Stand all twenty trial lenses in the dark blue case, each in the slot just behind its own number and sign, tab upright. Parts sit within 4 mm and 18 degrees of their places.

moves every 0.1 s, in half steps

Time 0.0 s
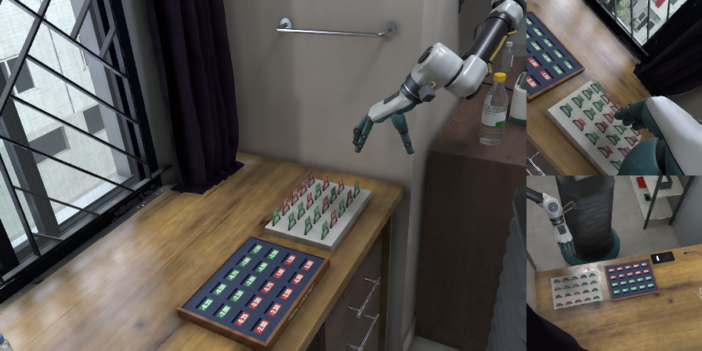C530 R558635514500600500404500529096t515488623i521606624m504606625r487607622l472604602e647551541

R500498497
Rm500498500
Ri498500500m500481499r500489501l500498501
Ri496500500m500456485r500458494l502476507
Ri495500500m502444462r502436467l506446496
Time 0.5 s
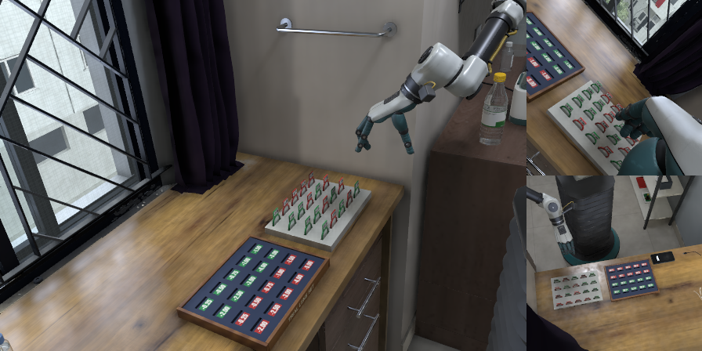C530 R558635514500600500404500529087t515488623i518605624m504574618r487579621l473590608e647551541

Rm502458456r503448447l507438468
Ri498500500m502481468r502475456l504461454
Rl502488462
Rm500499493
Rt500501500i499499500m500500495r500501495l501501494
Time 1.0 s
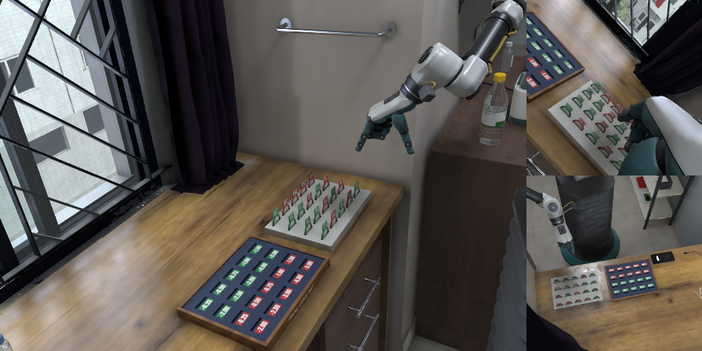C530 R558635514500600500404500529072t515488623i516605624m506543577r490539571l479539561e647551541

R499496496t500511501i499489501
R499492496t500514501l500500499
Rt500515501i500485501
Rt500513500i500487500
R500496497t499513500i500487500
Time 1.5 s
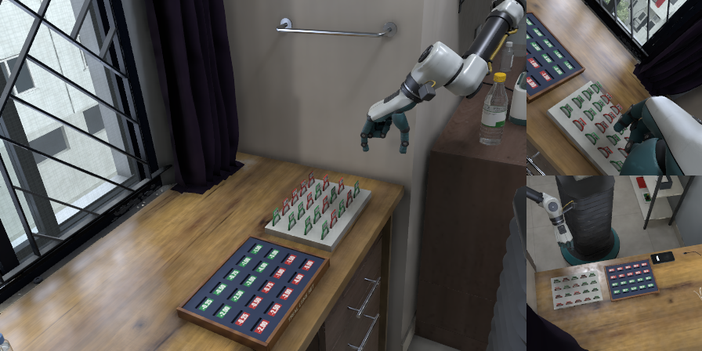C530 R558634514500600500404500529043t515507624i515586625m506544574r490540567l479539560e647551541

Rt500513500i500488500
Rt500512500i500488500
Rt500510500i500488500
Rt500509500i500489500
R499496496t500508500i500495500
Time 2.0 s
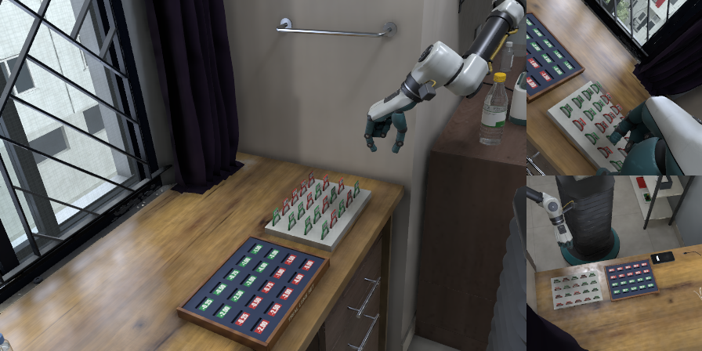C530 R558634514500600500404500529018t515523624i515569625m506543574r490540567l479539560e647551541

R499494496t500503500i500496500
Rt500503500
R499496496t501506498i501492498r500500499l500500499
Rt500502500i500499500l501500500
Rt501507498i501492498m500500499r500500499l500500499
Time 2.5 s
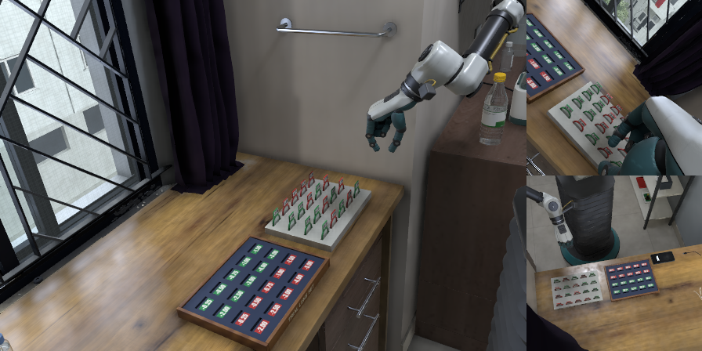C530 R558633514500600500404500529010t515529624i516564625m506543574r490540566l479539559e647550541

Rt500498501i500502501m500500501l500500501
R500488497i499502501e504498502
R500474497m500500501e504480499
R500456497e504460499
R500446497e504448496
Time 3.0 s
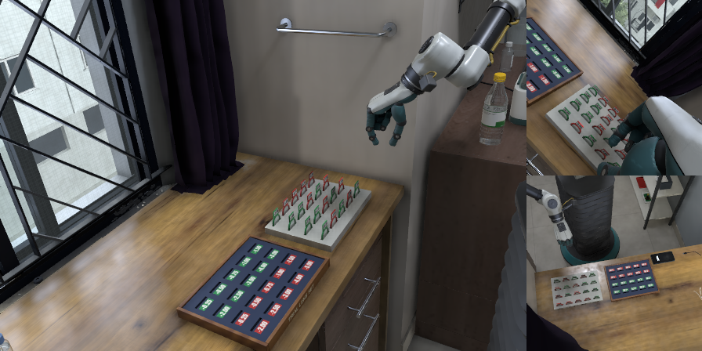C530 R558628514500600500404500529012t515528624i515565626m506543575r490540566l478539560e647546541

R500442497e506446497
R500446497e503450497
R499452499e501454499
R499458499e500456500
R499458499e500456500
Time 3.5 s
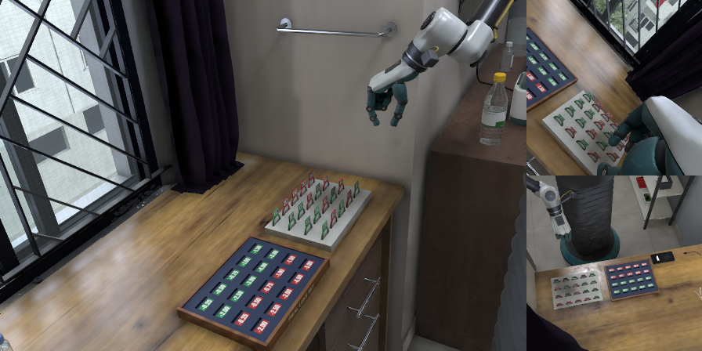C530 R558616514500600500404500529012t515528624i515565626m506543575r490540566l478539560e647532539

R499456496e500454500
R499456496e500456500
R499458496e500460500
R500460497e501464501
R500466497e498464504
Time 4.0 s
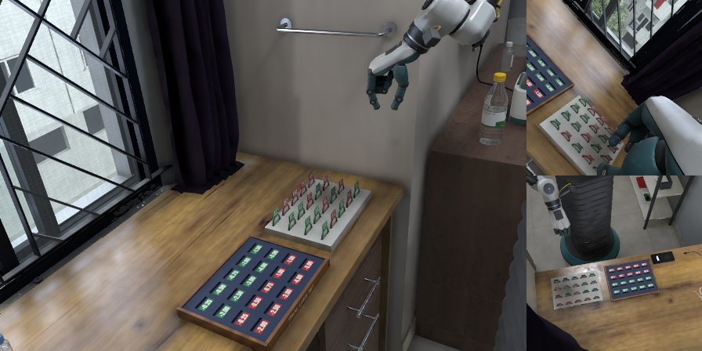C530 R558606514500600500404500529012t515528624i515565626m506543575r490540566l478539560e646520538

R499478499e496476504
hold
hold
hold
hold
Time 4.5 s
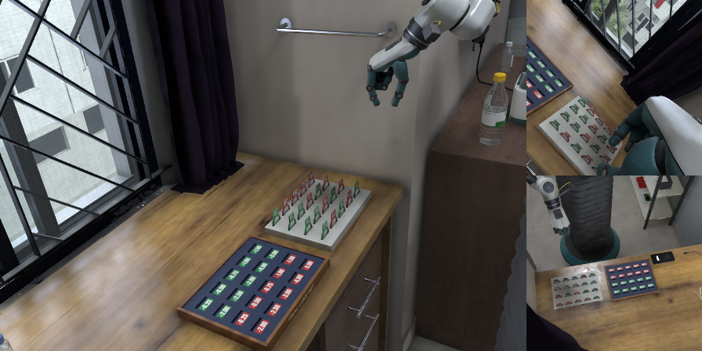C530 R558605514500600500404500529012t515528624i515565626m506543575r490540566l478539560e645516539

hold
B500501500
B503507502
B509517506
B515530511
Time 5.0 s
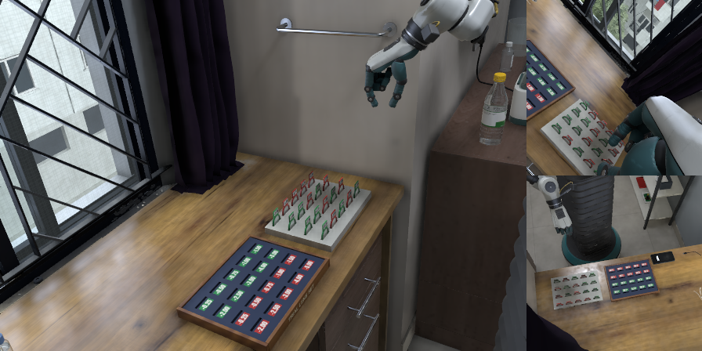C530 R555604511499600499404500528012t515528624i515565626m506543575r490540566l478539560e641516536

B520541515
B525550518
R492498491 B528556520
B529559520
B530561521
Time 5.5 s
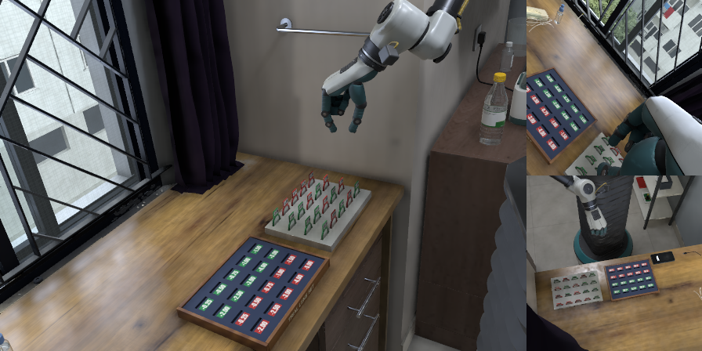C530 R527605481500600500402500521012t515528624i515565626m506543575r490540566l478539560e615515515

B529559521
B526553519
B522546517
B518537513
B513525509
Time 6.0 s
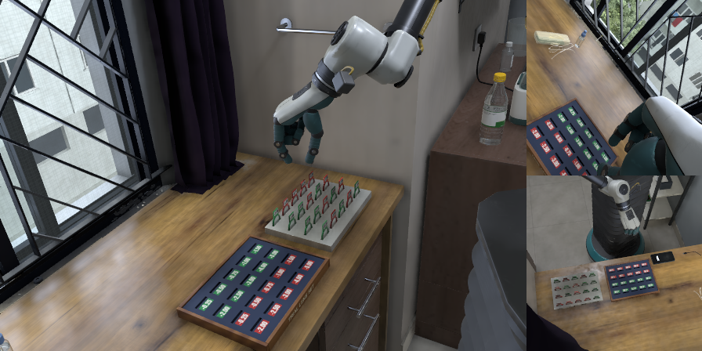C530 R505605454500600500401500516012t515528624i515565626m506543575r490540566l478539560e590517493

B507513505
hold
hold
hold
hold
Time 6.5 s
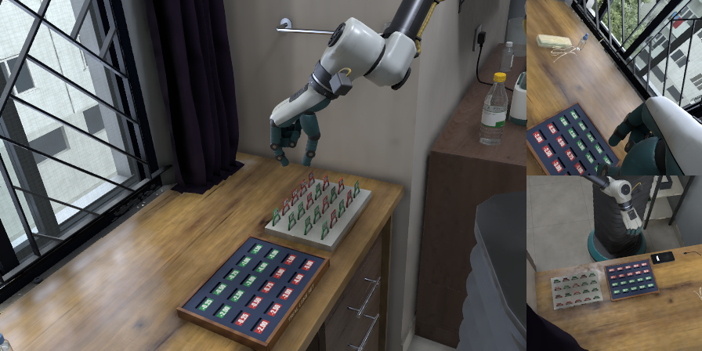C530 R504605454500600499401500515012t515528624i515565626m506543575r490540566l478539560e587517490

hold
hold
hold
hold
hold
